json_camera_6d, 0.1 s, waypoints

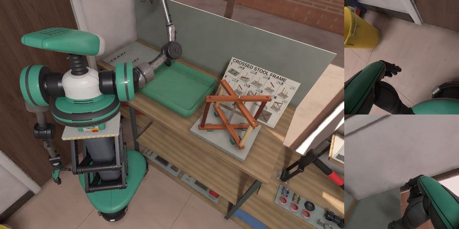R -158 -712 1235, -2 4 100, -74 -67 1, 56, tips 15 -2 125, 15 95 126, 6 44 75, -10 40 66, -21 39 59. L -802 458 1546, 40 51 76, 76 -65 3, 96, tips 15 12 123, 21 -106 124, 4 -106 125, -13 -107 122, -28 -104 102. Base. Camera 1829, 6 -66 -75
{"right": {"position": [-0.158, -0.712, 1.235], "rotation": [-0.675, 0.737, -0.039, -0.738, -0.675, 0.015], "gripper": 0.056, "thumb": [0.015, -0.002, 0.125], "index": [0.015, 0.095, 0.126], "middle": [0.006, 0.044, 0.075], "ring": [-0.010, 0.040, 0.066], "little": [-0.021, 0.039, 0.059]}, "left": {"position": [-0.802, 0.458, 1.546], "rotation": [-0.508, -0.564, 0.651, 0.761, -0.649, 0.032], "gripper": 0.096, "thumb": [0.015, 0.012, 0.123], "index": [0.021, -0.106, 0.124], "middle": [0.004, -0.106, 0.125], "ring": [-0.013, -0.107, 0.122], "little": [-0.028, -0.104, 0.102]}, "base": [0.000, 0.000, 0.000]}

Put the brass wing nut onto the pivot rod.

{"right": {"position": [-0.158, -0.694, 1.255], "rotation": [-0.659, 0.748, -0.081, -0.751, -0.659, 0.034], "gripper": 0.046, "thumb": [0.015, 0.006, 0.120], "index": [0.015, 0.087, 0.121], "middle": [0.006, 0.044, 0.075], "ring": [-0.010, 0.040, 0.066], "little": [-0.021, 0.040, 0.059]}, "left": {"position": [-0.802, 0.457, 1.546], "rotation": [-0.506, -0.567, 0.651, 0.761, -0.648, 0.028], "gripper": 0.096, "thumb": [0.015, 0.012, 0.123], "index": [0.021, -0.106, 0.124], "middle": [0.004, -0.106, 0.125], "ring": [-0.013, -0.107, 0.122], "little": [-0.028, -0.104, 0.102]}, "base": [0.000, 0.000, 0.001]}
